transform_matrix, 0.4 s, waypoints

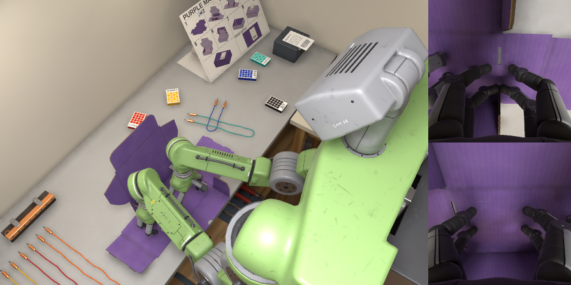R 467 -49 797, 2 1 -100, -1 100 1, 74, tips 19 -45 146, 18 45 145, -18 47 146, -18 -49 146. L 482 93 803, 1 0 -100, -1 100 0, 26, tips 18 21 147, 18 -21 147, -18 -7 141, -18 7 142. Base. Camera 1 453 2043, 33 -48 -81, -83 -56 0
right matrix: -1.000 -0.010 0.016 0.467 -0.010 1.000 0.007 -0.049 -0.017 0.006 -1.000 0.797; gripper: 0.074; thumb: 0.019 -0.045 0.146; index: 0.018 0.045 0.145; middle: -0.018 0.047 0.146; ring: -0.018 -0.049 0.146
left matrix: -1.000 -0.008 0.009 0.482 -0.008 1.000 0.002 0.093 -0.009 0.002 -1.000 0.803; gripper: 0.026; thumb: 0.018 0.021 0.147; index: 0.018 -0.021 0.147; middle: -0.018 -0.007 0.141; ring: -0.018 0.007 0.142
base: 0.000 0.000 0.000

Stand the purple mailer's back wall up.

right matrix: -1.000 -0.009 0.015 0.459 -0.009 1.000 0.002 -0.056 -0.015 0.002 -1.000 0.837; gripper: 0.019; thumb: 0.019 -0.018 0.142; index: 0.018 0.007 0.138; middle: -0.018 0.010 0.139; ring: -0.018 -0.007 0.138
left matrix: -1.000 -0.009 -0.002 0.485 -0.009 1.000 0.003 0.093 0.002 0.003 -1.000 0.797; middle: -0.018 0.005 0.136; ring: -0.018 -0.004 0.136
